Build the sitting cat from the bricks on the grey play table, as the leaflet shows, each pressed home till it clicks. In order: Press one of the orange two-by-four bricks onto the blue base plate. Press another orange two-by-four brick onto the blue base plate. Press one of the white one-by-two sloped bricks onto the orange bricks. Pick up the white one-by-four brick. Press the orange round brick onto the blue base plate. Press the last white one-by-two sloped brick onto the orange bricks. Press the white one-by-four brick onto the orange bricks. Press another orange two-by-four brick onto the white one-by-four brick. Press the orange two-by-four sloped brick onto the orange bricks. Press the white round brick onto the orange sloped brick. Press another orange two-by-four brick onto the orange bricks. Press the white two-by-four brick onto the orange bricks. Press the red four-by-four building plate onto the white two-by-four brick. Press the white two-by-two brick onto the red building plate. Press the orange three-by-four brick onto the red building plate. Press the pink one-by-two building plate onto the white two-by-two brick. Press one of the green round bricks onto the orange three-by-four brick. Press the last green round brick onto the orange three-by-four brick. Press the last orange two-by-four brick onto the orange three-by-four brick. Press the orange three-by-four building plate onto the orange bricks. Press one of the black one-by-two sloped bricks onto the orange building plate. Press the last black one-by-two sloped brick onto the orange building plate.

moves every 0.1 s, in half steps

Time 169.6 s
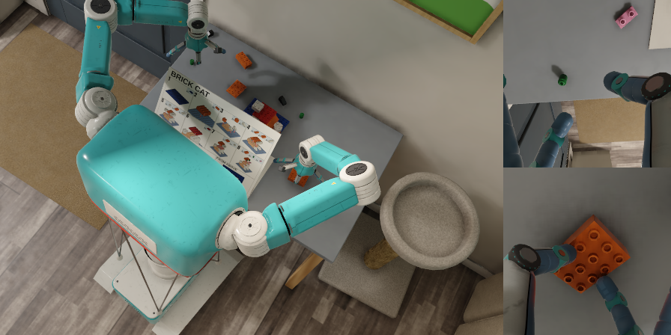C566 R585922426500600500544500590029t500479623i596500609m500521623r404500609e603818377 L491891521500600500516500401042t500528623i594500610m500473623r404500609e420830508

R499502498
hold
Rt500504500m500496500
Rt500503499m500496499
Rt500507497i497500503m500491496r502500502
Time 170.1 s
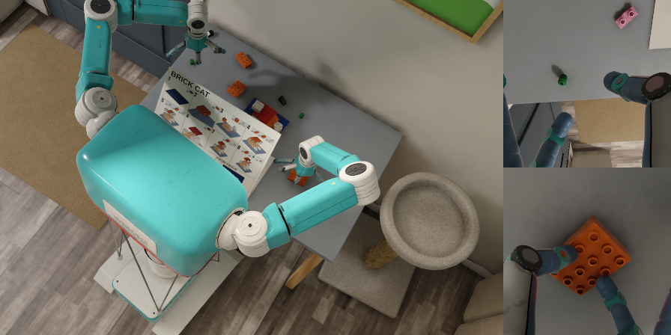C566 R585922426500600500544500590027t500480623i596500609m500520623r404500609e603818377 L491891521500600500516500401042t500528623i594500610m500473623r404500609e420830508

Rt500508497i495500504m500489495r506500505
Rr507500505
Rt500503499i495500504m500494498r506500505
Rt500504498i495500504m500493497r505500504
Rt500503499i494500504m500494498r506500504
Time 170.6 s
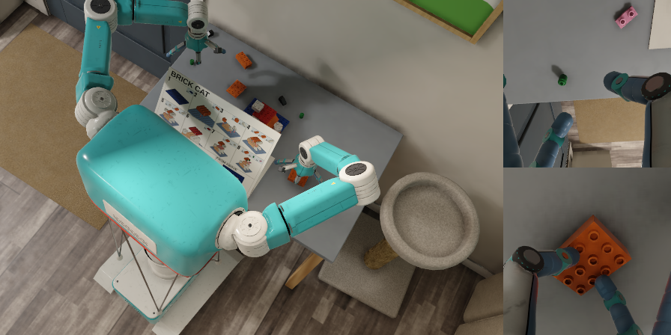C566 R585922426500600500544500590024t500482623i590500614m500519623r411500614e603818377 L491891521500600500516500401042t500528623i594500610m500473623r404500609e420830508

Ri495500504r501500501
R499496498m500493498 L499498498500498500500t500496500i502500498m500504500
R498484501t500504498i497500502m500492497r500500499 L498500497500488500500t500495500m500505500
R501468509500496500500i501500499m500493497r499500500 L499504494501476502500
R506456534502482499500i503500498m500494498 L500508488504454502500t500495500m500505500
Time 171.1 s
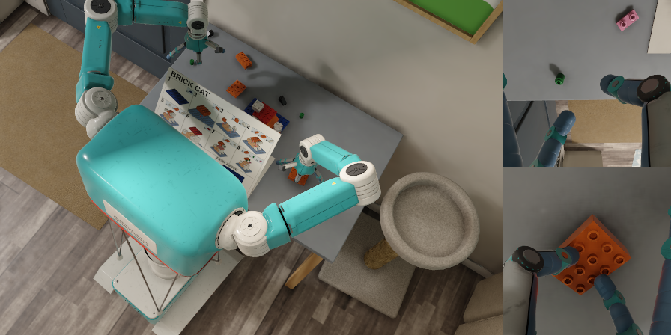C566 R585920426500600500544500590024t500482623i584500618m500518623r414500616e603817377 L491891521500600500522500402035t500524623i594500611m500476623r404500609e420830508

R512454563502468499500t500504499i502500499r502500501 L500514481505434501500t500495500m500505500
R513460585499458498500r502500501 L501518478506420503500t500495500m500505500
R514466594499452498500i502500499e472514554 L501518478505414504500t500495500m500505500
R513468597500448500500r501500501 L501518478506412506500t500495500m500505500
R506466596500446500500 L500518477504412507500t500495500m500505500
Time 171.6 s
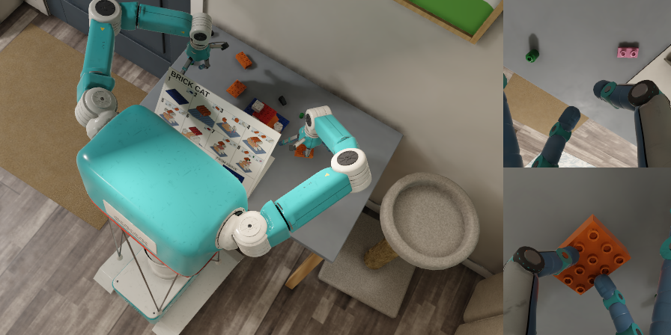C566 R589909449500600500504500600024t500482623i587500616m500518623r415500617e597819388 L492897515494600504584507446020t500516623i593500611m500483623r404500609e423833509

R486466590500444500500t500505498m500493497 L501518478502412508500t500495500m500505500
R463466580502442499500 L501520478501412506500t500495500m500505500
R441466565502442499500r499500499 L501520478500412507500t500496500m500506500
R424466552502444499500e451492547 L501518478500412507500t500496498m500507497
R413466542502448499500 L501518478498412508500t500489494i500500499m500517490r503500503
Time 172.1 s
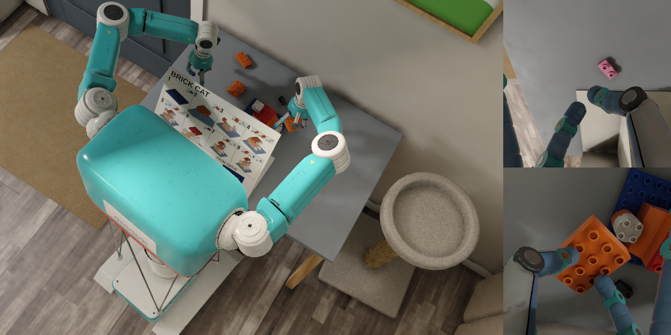C566 R579901469499600500457500590023t500482623i587500616m500518623r415500617e585822402 L492902510487599497597513518007t500510623i593500611m500489624r404500609e428838508

R410466537499450498500r501500500 L499518479497412506500t500497498i502500498m500506497r500500501
R411470534500452500500 L499518479497412506500t500494497i501500499m500510495r504500503
R418478530500456500500 L499518479494412506500t500500501i497500502m500500501r505500504
R447496517500472500500 L500520477493412504500t500500501i498500502r505500504
R474514506500486500500 L499520479493412504500t500503502i506500494m500495503r494500494
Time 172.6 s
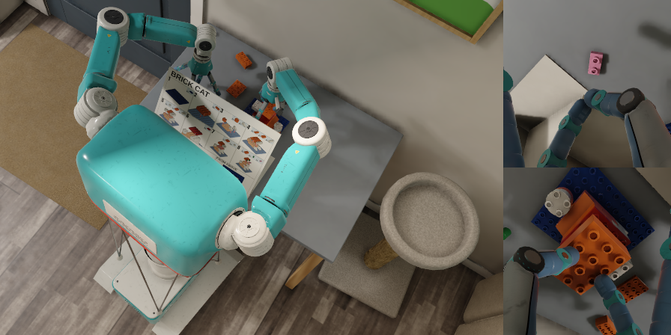C566 R555895478500600499421500562023t500482623i587500616m500518623r416500617e573822411 L492909503490598481544521587000t500507622i588500615m500495621r411500615e427843507

R492514502 L500516481494418501500t500502501m500496502
R497506499 L499514482494426501500i508500493
L498516485496448500500i505500496
L499514491497472499500i502500498r497500497
L501510497i503500497r497500497
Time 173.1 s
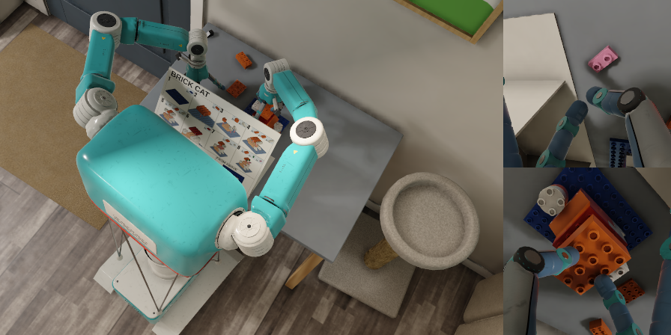C566 R555898479500600500420500560023t500482623i587500616m500518623r416500617e572824411 L493914499502597474490526596004t500509623i595500610m500492623r407500611e421847507

L500504500i502500498
hold
hold
hold
R502506499
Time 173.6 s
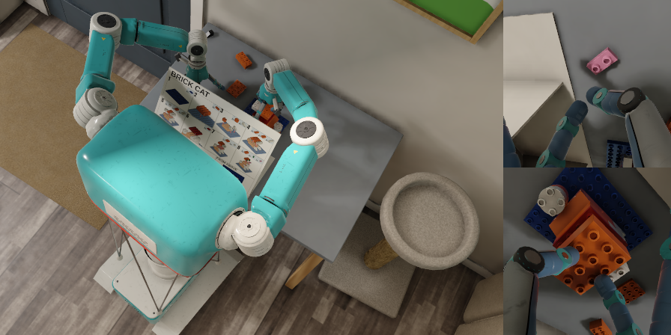C566 R555898478500600500420500560023t500482623i587500616m500518623r416500617e572824411 L493915499503597474489526596004t500509623i596500608m500491623r408500612e421848507

R502516499502498499500
R499520498e497506502
R497518499
R498510501
R500506500
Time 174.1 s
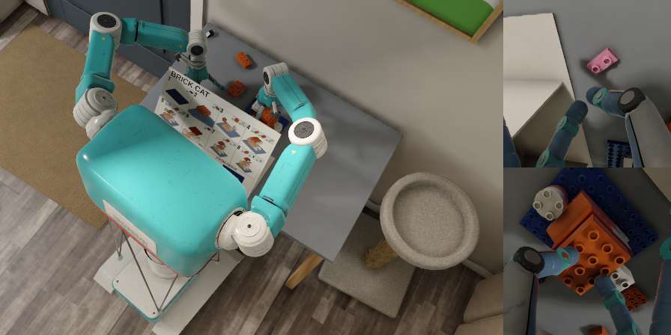C566 R555903479500600500420500559023t500482623i587500616m500518623r416500617e571826412 L493915499503597474489526596004t500509623i596500608m500491623r408500612e421848507

R499504498
R499504498
R499502498
hold
Rt500506497i501500499m500491496r501500501
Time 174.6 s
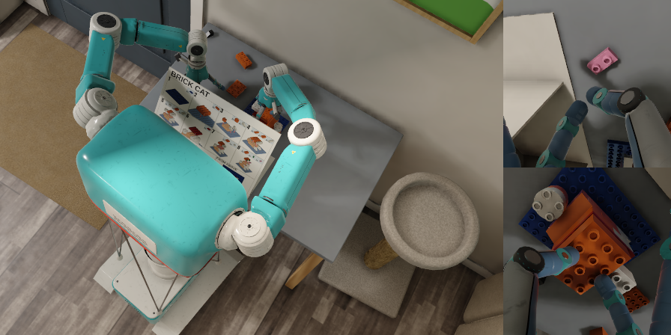C566 R555903479500600500420500559023t500482623i587500616m500518623r416500617e571827412 L493915499503597474489526596004t500509623i596500608m500491623r408500612e421848507

Rt500507497m500490496r503500502
R499504498t500508496i499500501m500488494r504500502
R499512498t500509496m500487494r505500503
R499522498t500510496i499500500m500486494r505500503
R499530498m500486494r504500502
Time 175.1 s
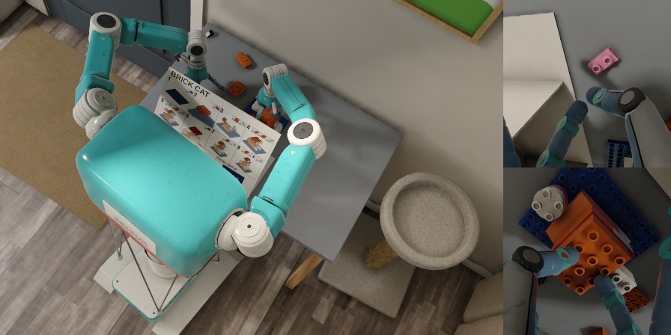C566 R555904479501600501420500559023t500481623i586500617m500518623r420500620e571827412 L493915499503597474489526596004t500509623i596500608m500491623r408500612e421848507

R499536498i499500500
R498538497i496500502r502500501
Ri494500503
hold
R501532497i495500503
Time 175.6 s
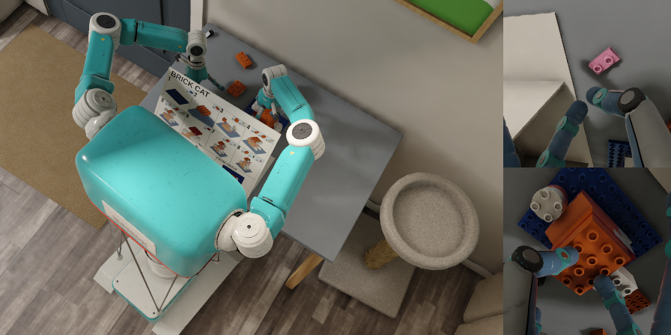C566 R555905479501600501420500560023t500481623i579500620m500517622r424500622e571828412 L493915499503597474489526596004t500509623i596500608m500491623r408500612e421848507

hold
hold
R501536497
R501540497
R501542497
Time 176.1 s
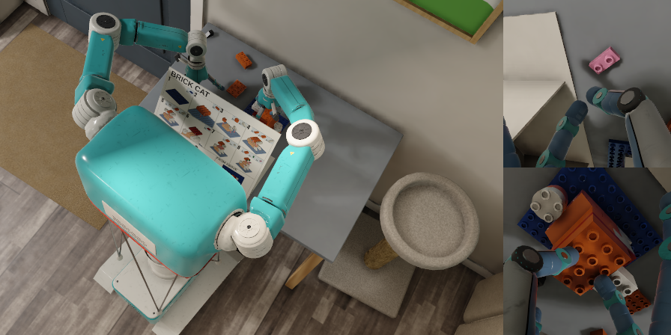C566 R555905479501600501420501560023t500481623i577500622m500518622r424500622e571828412 L493915499503597474489526596004t500509623i596500608m500491623r408500612e421848507

hold
hold
R501520497t500509497i502500498m500488496r498500499
R501504497t500504498i509500495m500494498r490500495
R501500497t500499500i516500490m500501500r485500491
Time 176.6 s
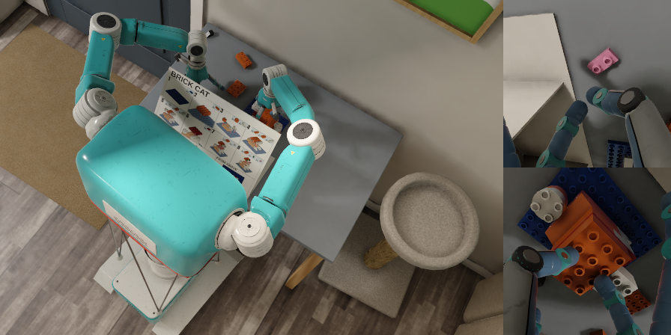C566 R555905479501600500420501559023t500481623i579500621m500518622r422500621e571828412 L493915499503597474489526596004t500509623i596500608m500491623r408500612e421848507

R501498497t500497501i515500490m500504501r485500490
R499496498t500497501i512500491r488500491
R499494498t500496501m500504501r492500493
R499482498
R506470494m500501500r498500498
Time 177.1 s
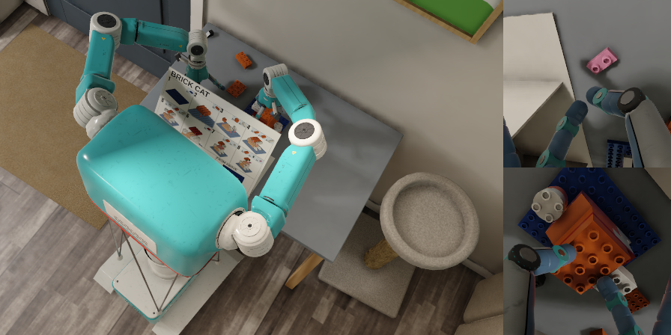C566 R555904479500600500420500559030t500478623i595500609m500522623r405500610e572827412 L493915499503597474489526596004t500509623i596500608m500491623r408500612e421848507

R531472477t500501500e532474479
R559482458t500501500m500499500e553472464 Le503496501
R579496444e566478450
R589510438e567490444
R596518434498500501500e566502438
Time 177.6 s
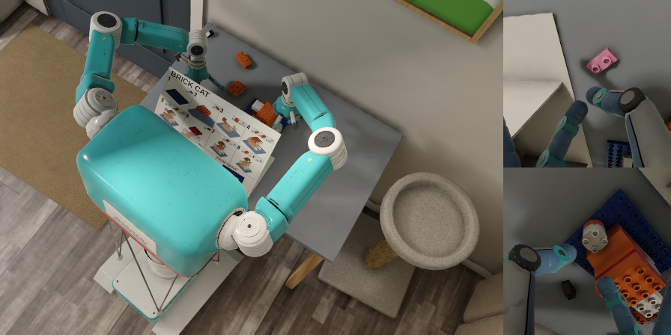C566 R572901467500600501420500559030t500479623i596500609m500522623r404500608e586821401 L493915499503597474489526596004t500509623i596500608m500491623r408500612e421847507

R596518434e559506439
R595520432e552504439
R591520434e546508440
R587516439e539510444
R577514445e531510454
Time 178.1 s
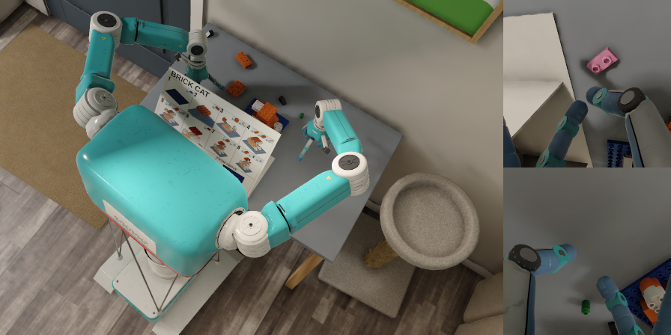C566 R595906452500600500420500560030t500479623i596500609m500521623r404500608e600823384 L493915499503597474489526596004t500509623i596500608m500491623r408500612e421847507

R554508461e519502465
R532506476
R514500489
R504498495
hold
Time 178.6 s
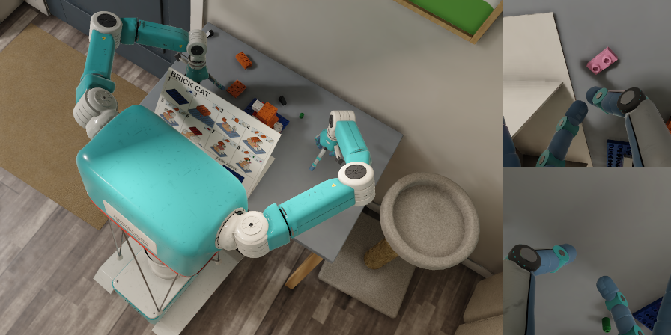C566 R606908444500600500420500559030t500479623i596500609m500521623r404500608e603824379 L493915499503597474489526596004t500509623i596500608m500491623r408500612e421847507

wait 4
R498496501
hold
hold
hold
L499508498
L499522498
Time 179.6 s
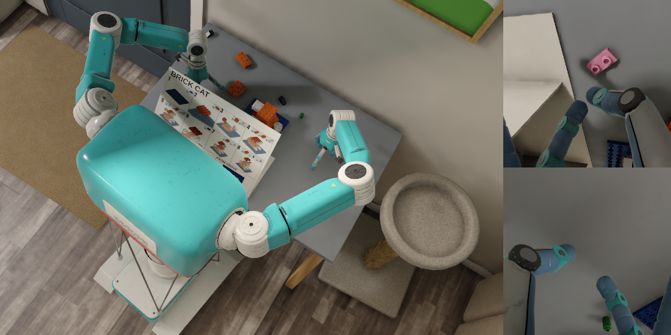C566 R606908445500600500420500560030t500479623i596500609m500521623r404500608e603824379 L493916499503597474489526596004t500509623i596500608m500491623r408500612e421848507

L499536498
L497542499
L497534499
L498522501
L498510508
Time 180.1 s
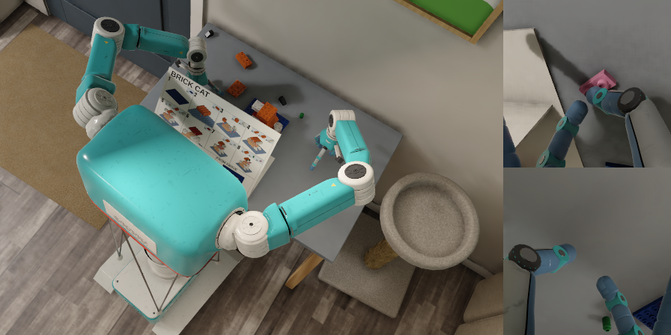C566 R606908445500600500420500560030t500479623i596500609m500521623r404500608e603824379 L493925500503597474489526596004t500509623i596500608m500491623r408500612e423853506

L497500515
L496498521
L496498521t500502501
L498498513
hold
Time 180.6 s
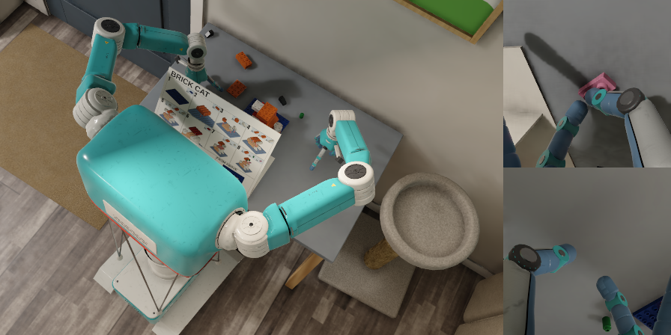C566 R606908445500600500420500560030t500479623i596500609m500521623r404500608e603824379 L492926504503597474489526596003t500507622i596500608m500491623r408500612e423853506

Lt500503502
hold
L499496498t500503502
L499490498
L499482498t500503501
L499476498t500501500
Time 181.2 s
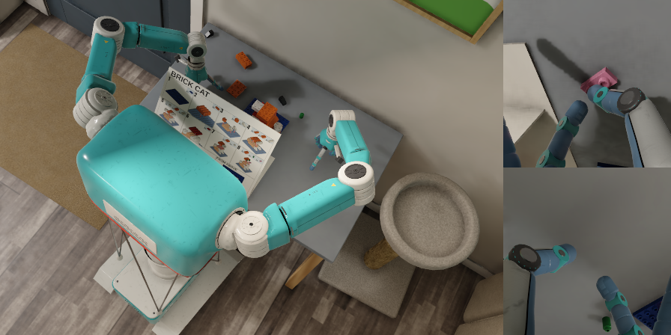C566 R606908445500600500420500560030t500479623i596500609m500521623r404500608e603824379 L492924504503597474489526596006t500510624i596500608m500491623r408500612e422852506

L500476500t500499499
L500484500
hold
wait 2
Lt500509503m500491503
Lt500529507m500470507
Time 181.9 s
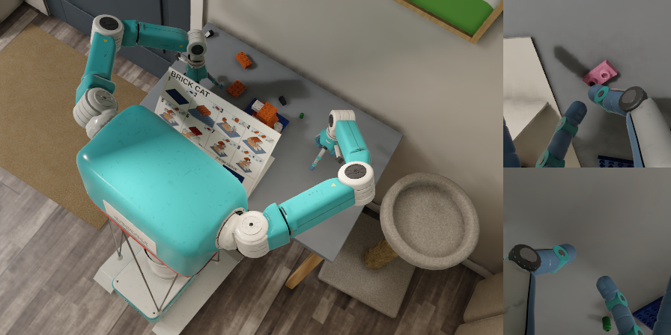C566 R606908445500600500420500560030t500479623i596500609m500521623r404500608e603824379 L492921504503597474489526596013t500514625i596500608m500488624r408500612e422850506

Lt500549504m500449504
Lt500551497m500446497
Lt500537493m500460493
hold
hold
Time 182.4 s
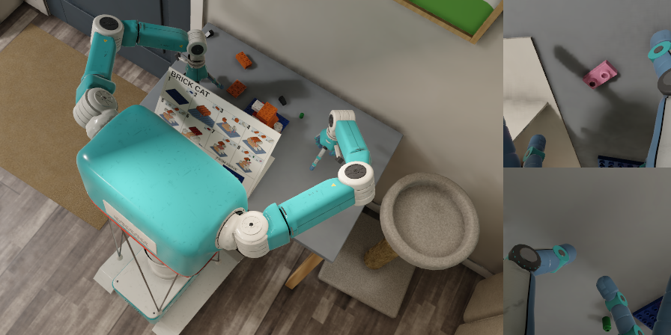C566 R606908445500600500420500560030t500479623i596500609m500521623r404500608e603824379 L492921504503597474489526596126t500572624i596500608m500429624r408500612e422850506

hold
L500488500504498500500t500498500m500502500
L498478501513498502500t500485500m500511500
L499472503527500503500t500487500m500512500
L500474504537500504500t500490499m500511499
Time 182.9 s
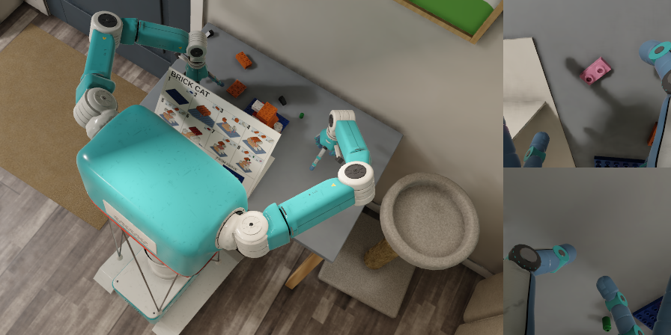C566 R606908445500600500420500560030t500479623i596500609m500521623r404500608e603824379 L492917505502599489489512599108t500560624i596500608m500439623r408500612e422847507

L502484503530500503500t500494499m500511499
L501496502517500501500m500512500
L500502500t500495500m500513500
L499502498t500495500m500513498
Lt500493500m500512495
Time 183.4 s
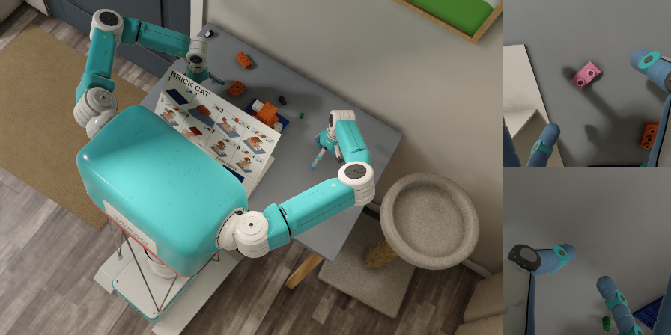C566 R606908445500600500420500560030t500479623i596500609m500521623r404500608e603824379 L493917506500600500488500599082t500552623i596500608m500456622r408500612e422845507

Lt500492500m500512491
Lt500492500m500513490
Lt500492498m500511493
Lt500491494m500504496
Lt500489491m500503499
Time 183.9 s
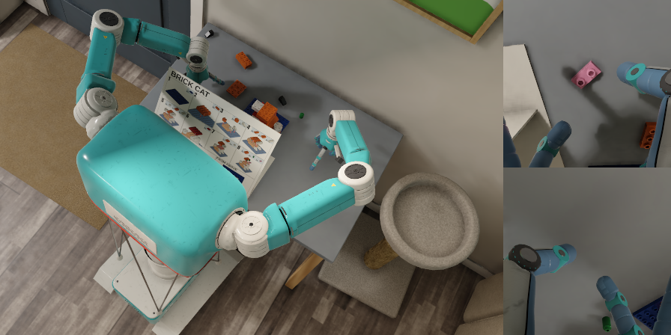C566 R606908445500600500420500560030t500479623i596500609m500521623r404500608e603824379 L493917506500600500488500599054t500538619i596500608m500471611r408500612e422845507

Lt500488490m500502499
Lt500490495m500503499
Lt500494500i497500502m500512495r498500498
Lt500490498i495500504m500520489r501500500
Lt500505501i501500500m500498501r496500496
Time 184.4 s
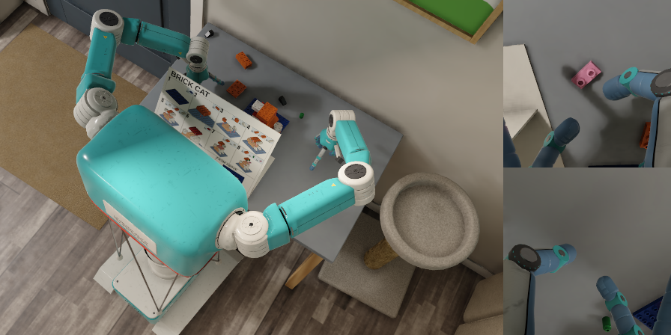C566 R606908445500600500420500560030t500479623i596500609m500521623r404500608e603824379 L493917506500600500488500599025t500524612i593500611m500485605r410500614e422845507

Lt500502498
Lt500502499m500488506r492500493
L500498500t500498498
Lr497500497
L499498498r498500498
hold
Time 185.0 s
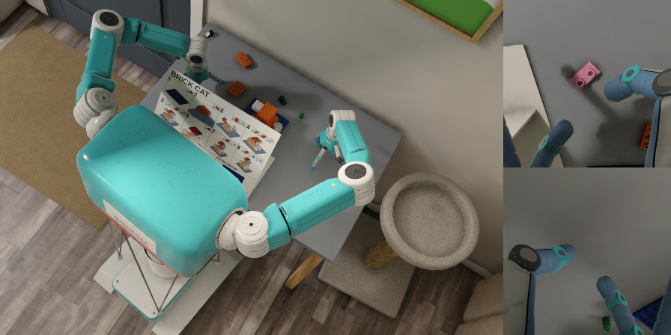C566 R606908445500600500420500560030t500479623i596500609m500521623r404500608e603824379 L493917506500600500488500599039t500526611i596500609m500474611r406500610e423845507

L497504499r497500497
L497520499
L499536498r498500498
L499544498
L499544498t500495500m500505500
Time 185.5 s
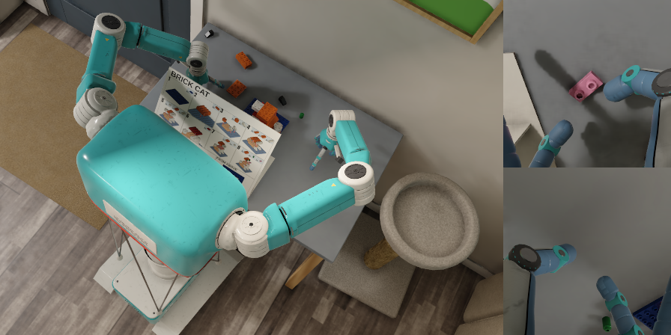C566 R606908445500600500420500560030t500479623i596500609m500521623r404500608e603824379 L493923506500600500488500599039t500526611i596500609m500474611r406500611e423849506

L500536500
L501524497
L499512498t500497500m500505500
Lt500497500m500505500
Lm500500501
